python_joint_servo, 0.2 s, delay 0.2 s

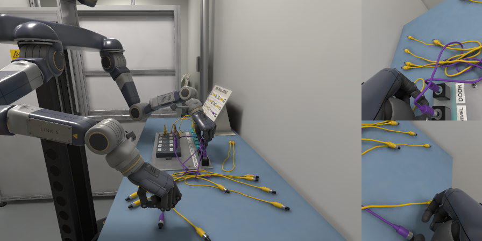R joints 71 66 -97 78 70 -42 -4, 546 -362 50, 0 0 -100, 97 24 0, 10, tips 17 29 106, 17 65 108, 7 44 74, -10 40 66, -21 39 59. L joints -14 37 2 70 15 -73 -30, 600 27 78, 4 3 -100, -75 67 -1, 1, tips 14 -35 123, 18 -58 126, 7 -45 63, -10 -43 56, -22 -41 51. Torso joints 670. Base. Camera 715 -768 405, -25 93 -26, 97 26 -1
right.servo_j([1.242, 1.148, -1.698, 1.366, 1.214, -0.725, -0.072])
right.gripper.move(0.010)
right.move_thumb(0.017, 0.029, 0.106)
right.move_index(0.017, 0.065, 0.108)
right.move_middle(0.007, 0.044, 0.074)
right.move_ring(-0.010, 0.040, 0.066)
right.move_little(-0.021, 0.039, 0.059)
left.servo_j([-0.250, 0.644, 0.036, 1.226, 0.258, -1.269, -0.530])
left.gripper.move(0.001)
left.move_thumb(0.014, -0.035, 0.123)
left.move_index(0.018, -0.058, 0.126)
left.move_middle(0.007, -0.045, 0.063)
left.move_ring(-0.010, -0.043, 0.056)
left.move_little(-0.022, -0.041, 0.051)
torso.move(0.670)
base.move(0.000, 0.000, 0.000)

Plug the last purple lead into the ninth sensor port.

right.move_thumb(0.017, 0.029, 0.107)
right.move_middle(0.007, 0.044, 0.075)
left.servo_j([-0.251, 0.638, 0.035, 1.210, 0.260, -1.249, -0.536])
left.gripper.move(0.000)
left.move_thumb(0.018, -0.058, 0.114)
left.move_index(0.020, -0.033, 0.115)
left.move_middle(0.007, -0.044, 0.064)
left.move_little(-0.021, -0.040, 0.052)
